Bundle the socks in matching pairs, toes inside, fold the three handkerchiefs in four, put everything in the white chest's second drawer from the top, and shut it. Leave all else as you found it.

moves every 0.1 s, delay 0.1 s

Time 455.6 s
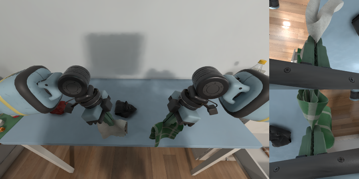C540 R532591305466594500504501400002e620555276 L478591307534594498508499600003e387551284 E500540

hold
hold
hold
hold
hold
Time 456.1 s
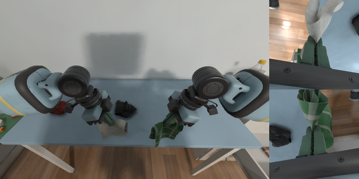C540 R532591305466594500504501400002e620555276 L478591307534594498508499600003e387551284 E500540

hold
B499498500
B498495500
B497491500
B496488500
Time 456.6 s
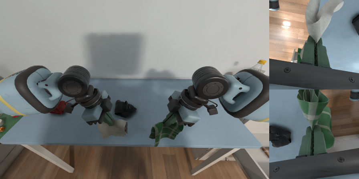C540 R532591305466594500504501400002e621555276 L478592307534594498508499600003e387551284 E500540

B495484500
B494481500
B493478500
B492475499
B492473499
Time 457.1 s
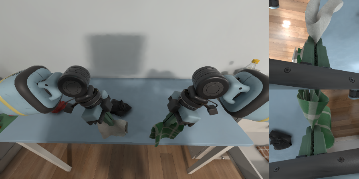C540 R532591305466594500504501400002e620555276 L478591307534594498508499600003e387551284 E500540

B491470500
B490468500
B489465500
L501500499 B488464499
B488462499
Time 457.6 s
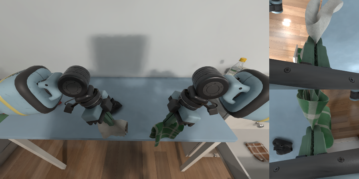C540 R532591305466594500504501400002e620555276 L478591307534594498508499600003e387551284 E500540

B488462500
B487461500
R500500500 B487461500
B487461499
B488461499
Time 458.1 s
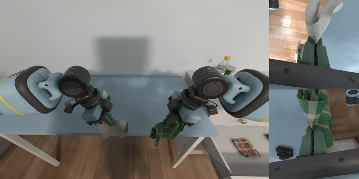C540 R532591305466594500504501400002e620555276 L478592307534594498508499600003e387551284 E500540

B488461500
B488462500
B488464500
B489466499
B490467499
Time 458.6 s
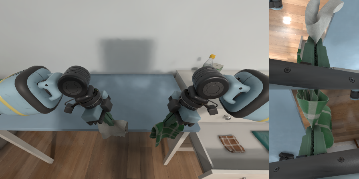C540 R532591305466594500504501400002e620555276 L478592307533594498508499600003e387551284 E500540

B490469500
B491472500
B492475500
B493477500
B494480500
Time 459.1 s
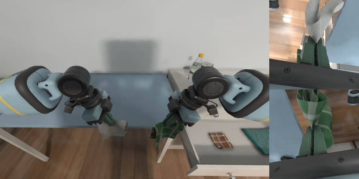C540 R532591305466594500504501400002e620555277 L478592307533594498508499600003e387551284 E500540

B495484500
B496487500
B497491500
B498494499
hold
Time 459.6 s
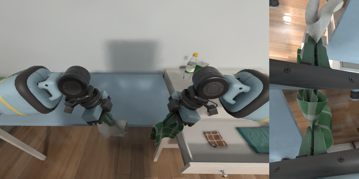C540 R532591305466594500504501400002e620555276 L478592307533594498508499600003e387551284 E500540

B499498500
B500497501
B500495500
B500492500
B500490500
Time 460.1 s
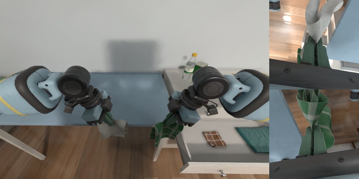C540 R532591305466594500504501400002e621555276 L478592307534594498508499600003e387551284 E500540

B500487500
B500485500
B500483500
B500481500
B500479500
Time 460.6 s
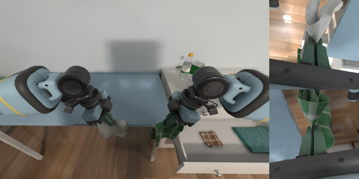C540 R532591305466594500504501400002e620555276 L478592307534594498508499600003e387551284 E500540

B500477501
B500475501
B500474500
B500472500
B500470500
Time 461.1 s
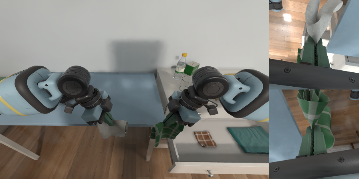C540 R532591305466594500504501400002e620555276 L478592307534594498508499600003e387551284 E500540

B500468500
B500467500
B500466501
B500464501
B500463500
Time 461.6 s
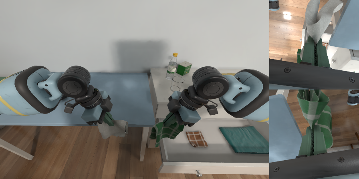C540 R532591305466594500504501400002e620555276 L478592307534594498508499600003e387551284 E500540

B500463500
B500462500
B500461500
B500460500
B500460501
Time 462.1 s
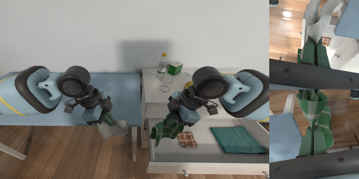C540 R532591305466594500504501400002e620555276 L478592307534594498508499600003e387551284 E500540

B500459501
B500459500
B500459500
B500459500
B500460501
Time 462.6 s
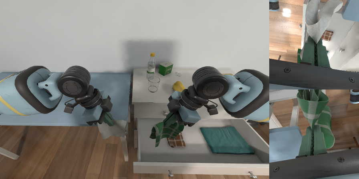C540 R532591305466594500504501400002e620555276 L478592307534594498508499600003e387551284 E500540

B500460501
B500460500
B500460500
B500461500
B500462501
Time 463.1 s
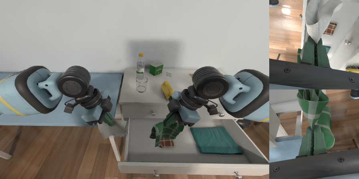C540 R532591305466594500504501400002e620555276 L478592307534594498508499600003e387551284 E500540

B500463500
B500464500
B500466500
B500467501
B500468501
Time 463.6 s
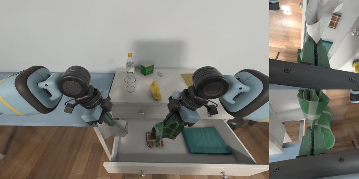C540 R532591305466594500504501400002e620555276 L478592307533594498508499600003e387551284 E500540

B500470500
B500471500
B500473500
B500475500
B500477500
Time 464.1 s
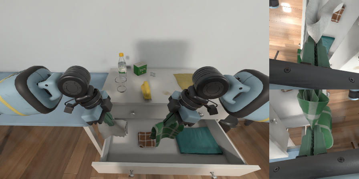C540 R532591305466594500504501400002e620555276 L478592307534594498508499600003e387551284 E500540

B500478500
B500480500
B500483500
B500485501
B500487501
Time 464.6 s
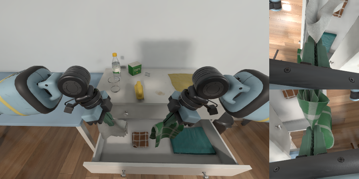C540 R532591305466594500504501400002e620555276 L478592307533594498508499600003e387551284 E500540

B500490500
B500492500
B500494500
B500496500
hold
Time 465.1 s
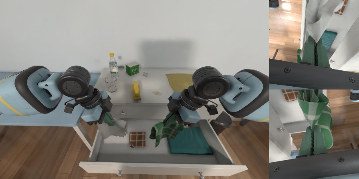C540 R532591305466594500504501400002e620555276 L478592307534594498508499600003e387551284 E500540

hold
hold
hold
hold
hold
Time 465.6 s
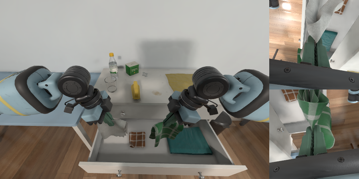C540 R532591305466594500504501400002e620555276 L478592307534594498508499600003e387551284 E500540

hold
hold
hold
R500502500 L500502500
R500507500e499514501 L500507500e501515501
R500513500499500500500e498527503 L500513500499500500500e502529503
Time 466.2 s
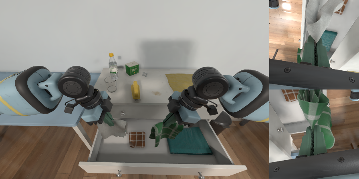C540 R532592305466594500504502400002e620555276 L478592307534594498508499600003e387551284 E500540

R500519499e497534504 L500519499e503536504
R500521500e498534503 L500522500e503536504
R500525500e498536502 L500525500e502537503
R500525500e498534503 L500524500e502535503
R499524500e498532503 L500523500e502533503
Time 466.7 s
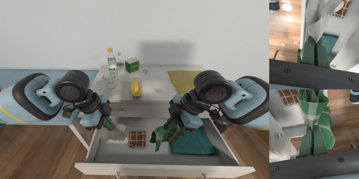C540 R532593301466594499504500400002e619561273 L478593302534594497508500600003e388558281 E500540

R500521500e498529503 L500521500e502530503
R500520500e499527502 L500521500e502528503
R500520500e499527502 L500521500e502528503
R500521500e498527502 L501521500e502528502
R500520500e499525502 L500519500e502526502
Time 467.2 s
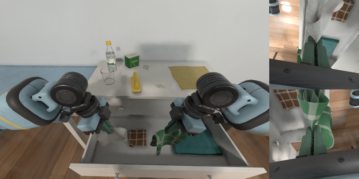C540 R532592298466594499504501400002e618564271 L478592299534594497508500600003e389562279 E500540

R500520500e499525502 L500519500e502525502
R500518500e499524502 L500518500e502524503
R500519500e499524502 L500519500e502525503
R500520500e499525502 L500521500e502526502
R500520500e499525502 L500520500e502525502
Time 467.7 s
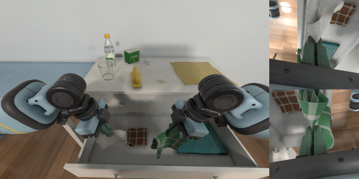C540 R532592295466594499504501400002e618567269 L478592296534594497508500600003e390565277 E500540

R500519500e499524503 L500519500e502525503
R500521500e498527503 L500521500e502527503
R500521500e498528503 L500521500e502528503
R500517500e498525504 L500517500e503526504
R500510501e498520505 L500510500e504521505
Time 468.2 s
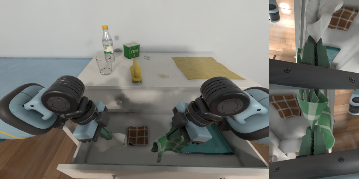C540 R532591291466594499504501400002e617569267 L478591293534594497508500600003e391568275 E500540

R500505500e498513503 L500505500501500500500e503513503
R500501500501500500500 Le502505501
L500500500
hold
L500501500
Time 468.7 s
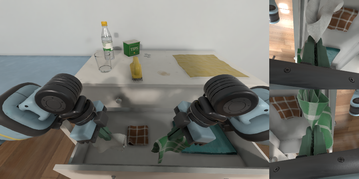C540 R532589290466594501504502400002e616571268 L478589291534594498508499600003e392570275 E500540

hold
hold
hold
hold
hold
hold
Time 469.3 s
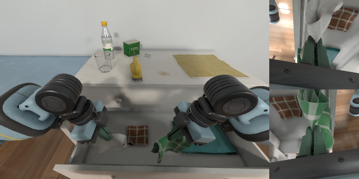C540 R532589290466594500504502400002e616571268 L478589291534594498508499600003e392570275 E500540

R499501505498507501500 L495501505500493501500
R499502510497514501500 L490502511501486501500
R499502512497517501500 L488502513501484500500
R499502513498517502500 L488502513501483500500
R499502513498517502500 L488503513501483501500
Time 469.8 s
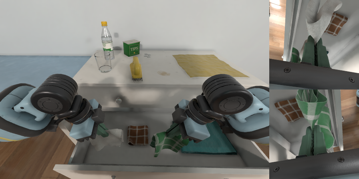C540 R532590294465594504484498401002e616571268 L474590296533594505489498599003e389570273 E500540

R499502513498517502500 L489503513501483501500
R499502513497517501500 L488502513501483501500
R500503513497517501500 L488502513501483501500
R500503512498517501500 L488502513502483501500
R500502512498516502500 L487502513502483501500
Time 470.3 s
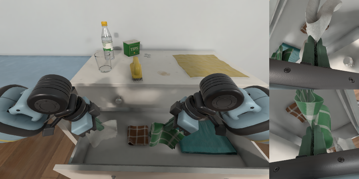C540 R532591301465593511454493411002e615573268 L468591303528595517459496591003e386570271 E500540

R499502512498516502500 L487502513501483501500
R499502513497517502500 L487503513501483501500
R500502513497517501500 L488503513501483501500
R500502513498517501500 L488502513501483501500
R500502512498517501500 L487502512502483501500
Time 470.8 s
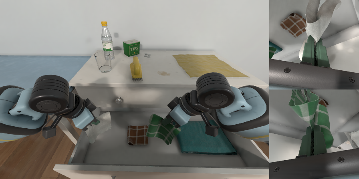C540 R531592308467593518430488430002e613574269 L461592310519595526432493573003e384570269 E500540

R500502512498517502500 L487502512502483501500
R500502512498517502500 L487502512501483501500
R499504513497516502500 L487504512501484502500
R496515513498515503500 L488515513502485504500
R493527513499515505500 L489527513502485507500
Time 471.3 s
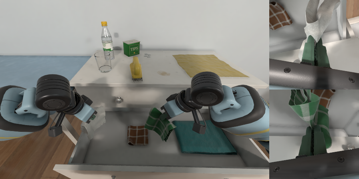C540 R531594315470592523412483455002e610576270 L454594316507594533414489549003e384570269 E500540

R492533512499515506500 L490533513502485509500e509509503
R491533513499515506500 L490533513503486509500
R491532513499515506500 L489532513503486509500
R491533512499514506500 L489533513502486508500
R492533513499514505500e492516494 L489532513502486508500
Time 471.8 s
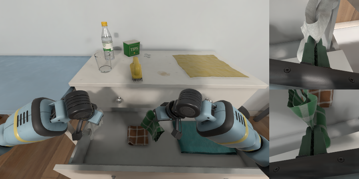C540 R527611322468590530406472481002e606586267 L448612324483592536406474524003e389576270 E500540

R492530512499513505500 L490530511502487508500
R495518508499509504500 L494519506502491506500
R498506502
L500499500
hold
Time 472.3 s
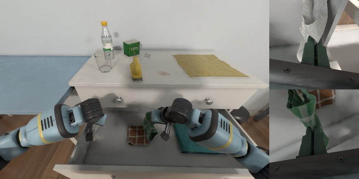C540 R524621326467588534406466497002e602592264 L445621327469589534407464508003e395580272 E500540

hold
hold
R500500500
hold
hold
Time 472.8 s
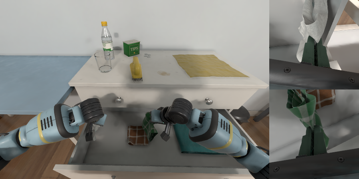C540 R524621326467588534406466496002e602592264 L445621328469589534407464508003e395580272 E500540

hold
hold
hold
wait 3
Re503494502
Re508485507
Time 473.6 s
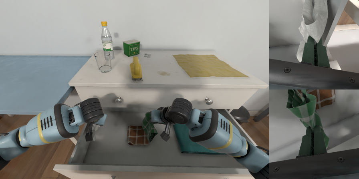C540 R524621326467588534406466496002e602592264 L445621328469589534407464508003e395580272 E500540

Re512478510
Re512476510
Re510475510
Re508475510
Re507475510
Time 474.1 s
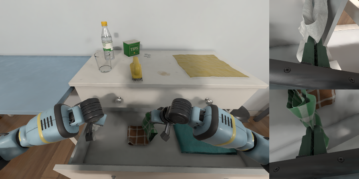C540 R524621326467588534406467496002e608581269 L445621328469589534407464508003e395580272 E500540

Re506475509
Re504478508
hold
hold
hold
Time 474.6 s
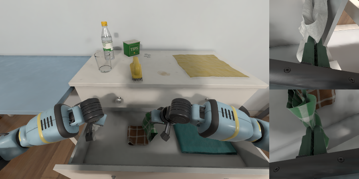C540 R524621326467588534406466497002e610570273 L445621328469589534407464508003e395580272 E500540

hold
Le497491503
Le495482507
Le494477508
Le495477508
R500500500 Le496477508
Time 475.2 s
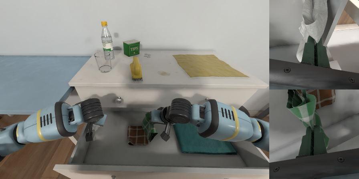C540 R524621326467588534406466497002e610570273 L445621328469589535407464508003e393574274 E500540

Le497477508
L500500500e498479507
Le499488504
hold
hold
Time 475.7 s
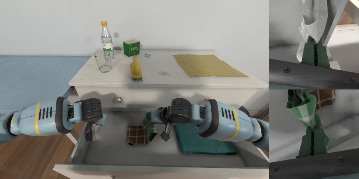C540 R524621326467588534406466496002e610570273 L445621327469589534407464508003e392564277 E500540

hold
R501501500 L500501500
R503505500500500502500 L501504500500500502500
R505509500500500505500 L503508500500500505500
R507510500501500506500 L504510500500500506500
R508510500501500506500 L504510500500500506500
R507510500500500506500 L504509501500500506500
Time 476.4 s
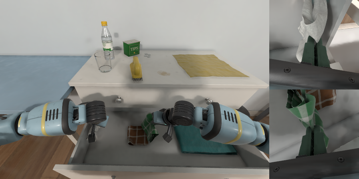C540 R526624326463586534408461496002e613572269 L446624327464587534409459508003e395565279 E500540

R508511500500500506500 L504510500500500506500
R507510501500500505500 L506510500500500505500
R508509500500500504500 L507510500500500504500
R507509500500500504500 L508510500500500504500
R507510500500500504500 L508510500501500504500
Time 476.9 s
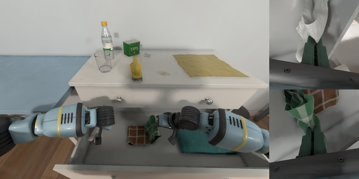C540 R530629326454582535412453496002e618574264 L449629328456583534413451508003e402568282 E500540

R507510500500500504500 L508509500501500503500
R508510500500500504500e506500493 L508510499500500503500
R508510500500501504500e505499494 L508510499500500504500
R508509500501501503500 L508509500500500504500
R507510500500500503500 L509509500500500503500
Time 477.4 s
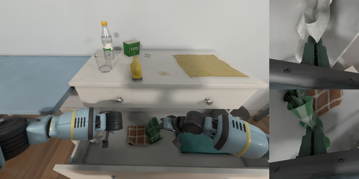C540 R534635326449578535416447496002e621575260 L453635327451580535417445508003e410572284 E500540

R508509500500500503500 L510509499500500502500
R509509500500500502500 L510509500500500502500
R509509500500500502500 L510509500500500502500
R508509500500500503500 L510509500500500503500
R508509500 L510509500e516503503
